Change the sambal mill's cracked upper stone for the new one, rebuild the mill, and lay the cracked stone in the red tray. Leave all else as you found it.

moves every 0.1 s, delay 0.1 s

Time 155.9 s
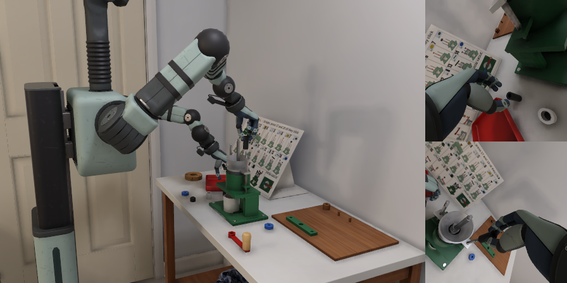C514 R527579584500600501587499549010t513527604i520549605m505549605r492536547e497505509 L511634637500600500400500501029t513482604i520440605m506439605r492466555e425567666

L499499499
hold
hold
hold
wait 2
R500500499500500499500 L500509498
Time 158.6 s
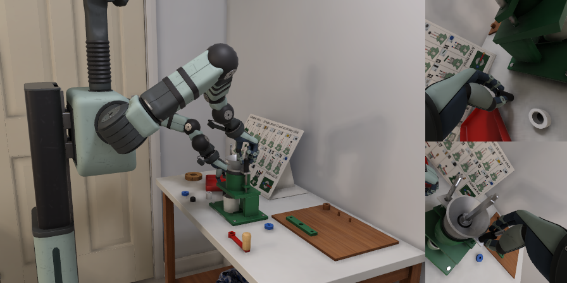C514 R528599584503600502587497548020t513522604i520554605m505555605r492535548e503514515 L511643637500600500400500500010t513474604i520451605m505450605r492466551e426571665

Rr500499505 Lr500500498
R499497499r500500504e503503498 L500497499e500503499
R499488499r500500503 L499488499r500499498
R500476498t500499500i500502500m500502500 L499477499
R502462497t500496500i500504500m500504500 L500462499
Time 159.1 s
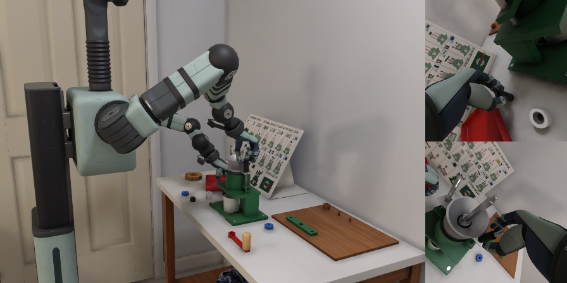C514 R528598584503600502587497548030t513518604i520561605m505560605r492534555e503514514 L511641637500600500400500500010t513474604i520451605m506450605r492466549e426571665

R507457494 L499452499
R522468487 L499445498500498500500t501489497r500499499e504476502
R538485479500501500500 L499444498500495500500t501488497i498507498e505477501
R547497474 L500444498500493501500t501486496i498507497m499507497e509474499
R549501474500501500500e507506488 L501444498500492501500t502484495i498508497e511471496
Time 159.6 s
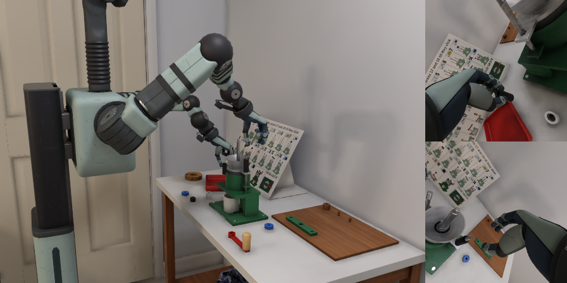C514 R536582579503600502588497548038t512514604i520564605m505564605r492534555e500508505 L511617637501600500400501497010t513474604i520451605m506450605r492464547e426560667

R547504474500502500500e511515486 L500444499500492500500t502483494m499508496e510463495
R544506475500502500500 L499444498500493500500m500508497e506455493
R542516476500502500500 L499445491500492500500t501489497i499506498m500505498e509450487
R538526478500502500500 L501449482500491501500e512449481
R530538483 L504461467500491501500e518450473
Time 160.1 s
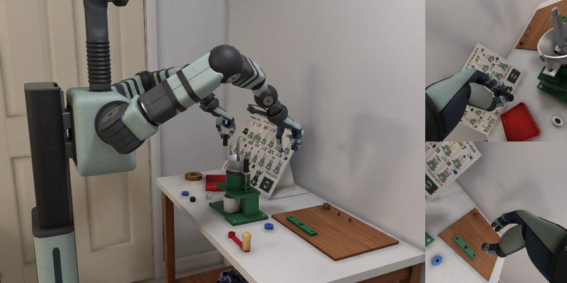C514 R561585566502600501589498546038t512514604i520565605m505564605r492534555e505516497 L511588635501600500401501483010t513473604i520451605m505450605r492464547e430539663

R521545488500502500500 L506474455500492500500e523453466
R511550493500502500500 L506487449500492500500e525458460
R504551497500502500500 L506497452500493500500t501488496e523464458
R500552499 L504508467500495500500t500489497e517478468
R498552500500501500500 L501515483t501487496i499507497m500506497e510491483
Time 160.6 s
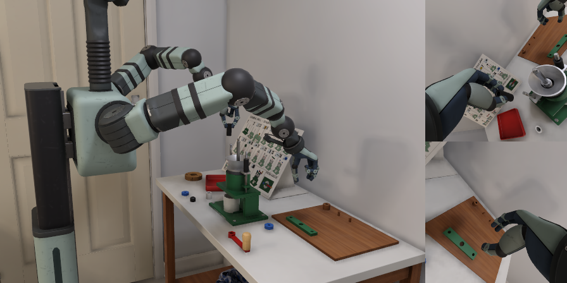C514 R572609561501600500591499543038t512514604i520565605m505564605r492534555e512530499 L514576614500600500405500468010t513474604i520451605m505450605r492464547e440515646

R498551501500502500500 L499512495t501485495i499508497m500507497e505499494
R499547501 L498505500t500489497i499506498m500505498
R498538500500501500500
R498526500
R499513499
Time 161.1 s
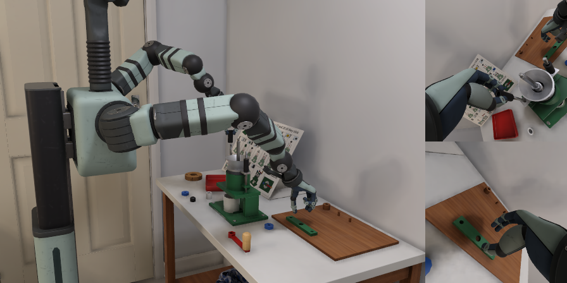C514 R572635561500600500591500541038t512514604i520565605m505564605r492534555e516545504 L515581609500600500406500467010t513474604i520452605m505450605r492464547e442513641

R499504499
L499499500
hold
hold
hold
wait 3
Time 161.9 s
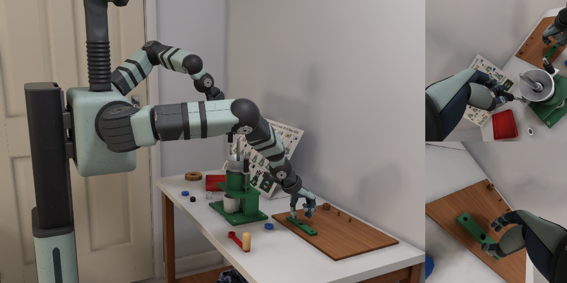C514 R572639561500600500591500540038t512514604i520565605m505564605r492534555e516547505 L515581609500600500406500467010t512474604i520452605m505450605r492464547e442513641

R499498501
hold
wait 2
L499501500501500499500t502488497
L499502500501500498500
L499504500501500498500
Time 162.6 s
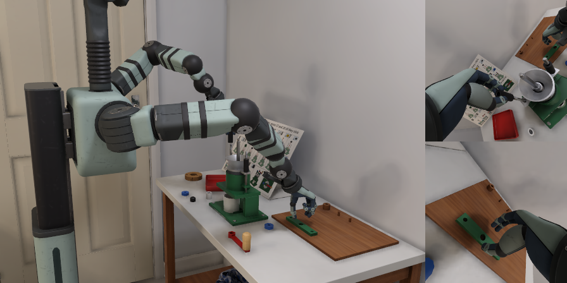C514 R572638561500600500591500540038t512514604i520565605m505564605r492534555e516547505 L515581609500600500406501467010t513474604i520452605m505450605r492464547e442513641

L499505500
L499506500
L499506500
hold
L498501500
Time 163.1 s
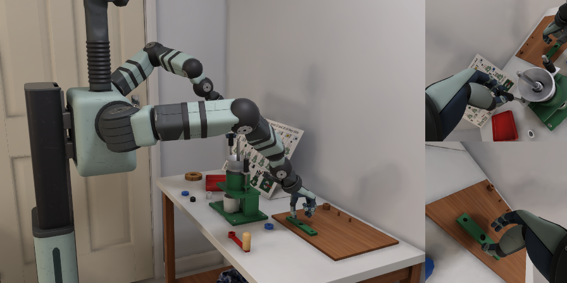C514 R572638561500600500591500540038t512514604i520565605m505564605r492534555e516547505 L515584610502600501406502467010t513474605i520452605m505450605r492464547e443514641

hold
hold
hold
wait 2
R500508500 L499509500
R500517501t500502500i500498500m500498500 L499519500
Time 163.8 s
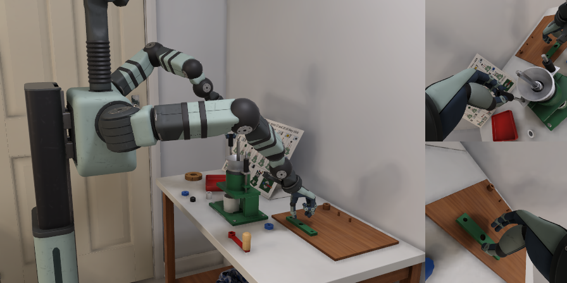C514 R572639561500600500591499540038t512514604i520565605m505564605r492534555e516547505 L515585610502600501406502467010t513474605i520452605m505450605r492464547e443514641

R500521502t500505500i500495500m500495500 L500527500
R500518501t500505500m500495500 L499529500
R499510500t500504500i500495500m500495500 L498527499
R499502499500501500500t500504500i500495500m500495500 L498521499t500491497i499505498m500504498
Ri500495500m500495500 L499512500t500497499i500502499m500501499
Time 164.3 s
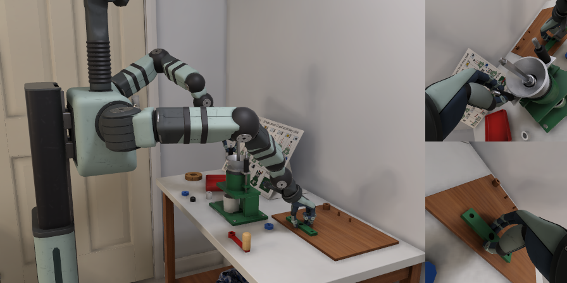C514 R572647562500600500592499540028t512518604i520559605m505559605r492534555e516553508 L515598609502600501406502467010t513474605i520451605m505450605r492464547e448520642

R498501499499499500500t500504500i500495500m500495500 L499504500500501500500t500501500i500499500m500499500
Rt500499500i500495500m500499500
Rt500506499i499497499m500498499 L499500500500499500500t500501500i500499500m500499500
Rt501514497i499495498m500495498r500500498 Lt500501500i500499500m500499500
Rt502520494i499493497m499492497 Lt500503500i500497500m500497500
